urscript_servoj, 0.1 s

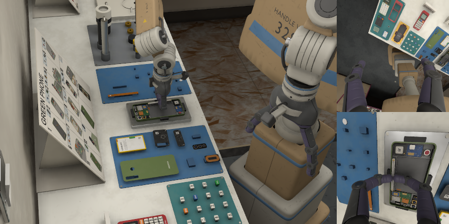R joints 43 62 -89 111 -69 -36 75, 170 -413 19, -13 -16 -98, 47 86 -20, 0, tips 0 -8 129, 0 8 130. L joints 129 11 -107 90 -82 38 -104, 386 136 417, 0 0 -100, 0 -100 0, 126, tips 0 75 146, 0 -74 147. Torso joints 597. Base. Camera 1002 403 1096, -53 -49 -69, -72 69 6
servoj([0.7426, 1.0809, -1.5603, 1.9343, -1.2014, -0.6280, 1.3064]) # right
rq_move(255) # right
set_thumb([0.000, -0.008, 0.129]) # right
set_index([0.000, 0.008, 0.130]) # right
servoj([2.2515, 0.1862, -1.8683, 1.5648, -1.4252, 0.6612, -1.8155]) # left
rq_move(0) # left
set_thumb([0.000, 0.075, 0.146]) # left
set_index([0.000, -0.074, 0.147]) # left
set_torso([0.597])
set_base([0.000, 0.000, 0.0000])

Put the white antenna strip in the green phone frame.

servoj([0.7363, 1.0795, -1.5615, 1.9241, -1.1877, -0.6300, 1.2938]) # right
set_thumb([0.000, -0.006, 0.128]) # right
set_index([0.000, 0.004, 0.128]) # right
set_base([0.000, 0.000, 0.0002])
